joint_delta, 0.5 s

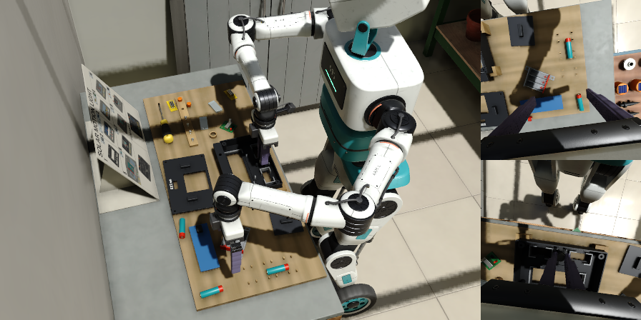R joints 88 11 -94 106 -94 86 -89, 348 21 921, 0 0 -100, -7 100 0, 19. L joints 94 54 -91 80 -88 93 -149, 526 365 984, 0 0 -100, -8 100 0, 128. Torso joints 392. Base. Camera 665 1165 2312, -13 -63 -76, -98 20 0

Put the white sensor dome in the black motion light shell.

R495502496499495495497497 B500500500
